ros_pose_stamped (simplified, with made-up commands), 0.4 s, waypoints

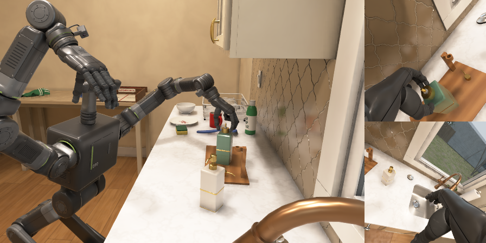R 373 -339 399, 0 0 -100, 100 0 0, 96, tips 15 -12 123, 21 106 124, 4 106 125, -13 107 122, -28 104 102. L 598 241 173, 3 0 -100, -100 7 -3, 42, tips 14 -18 124, 24 -75 125, 6 -75 125, -10 -40 66, -21 -39 59. Base. Camera 812 -887 546, -33 90 -29, 94 35 0
right_pose: {position: {x: 0.3732, y: -0.3395, z: 0.3989}, orientation: {x: -0.707, y: -0.707, z: 0.001, w: 0.001}}
right_gripper: {position: 0.0960}
right_thumb: {thumb_x: 0.0149, thumb_y: -0.0120, thumb_z: 0.1231}
right_index: {index_x: 0.0211, index_y: 0.1056, index_z: 0.1242}
right_middle: {middle_x: 0.0039, middle_y: 0.1063, middle_z: 0.1253}
right_ring: {ring_x: -0.0126, ring_y: 0.1067, ring_z: 0.1216}
right_little: {little_x: -0.0282, little_y: 0.1044, little_z: 0.1022}
left_pose: {position: {x: 0.5977, y: 0.2415, z: 0.1725}, orientation: {x: -0.680, y: 0.733, z: -0.010, w: 0.010}}
left_gripper: {position: 0.0415}
left_thumb: {thumb_x: 0.0143, thumb_y: -0.0185, thumb_z: 0.1238}
left_index: {index_x: 0.0239, index_y: -0.0752, index_z: 0.1254}
left_middle: {middle_x: 0.0064, middle_y: -0.0748, middle_z: 0.1251}
left_ring: {ring_x: -0.0098, ring_y: -0.0404, ring_z: 0.0658}
left_little: {little_x: -0.0212, little_y: -0.0394, little_z: 0.0591}
base: {forward: 0.0000, left: 0.0000, turn_left: 0.000}

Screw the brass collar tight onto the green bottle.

right_pose: {position: {x: 0.3731, y: -0.3398, z: 0.3987}, orientation: {x: -0.707, y: -0.707, z: 0.000, w: 0.001}}
left_pose: {position: {x: 0.5991, y: 0.2402, z: 0.1731}, orientation: {x: -0.916, y: 0.401, z: -0.005, w: 0.015}}
left_thumb: {thumb_x: 0.0144, thumb_y: -0.0183, thumb_z: 0.1239}
left_index: {index_x: 0.0239, index_y: -0.0758, index_z: 0.1254}
left_middle: {middle_x: 0.0063, middle_y: -0.0749, middle_z: 0.1254}
left_ring: {ring_x: -0.0099, ring_y: -0.0404, ring_z: 0.0653}
left_little: {little_x: -0.0209, little_y: -0.0394, little_z: 0.0593}
base: {forward: 0.0000, left: 0.0001, turn_left: 0.000}
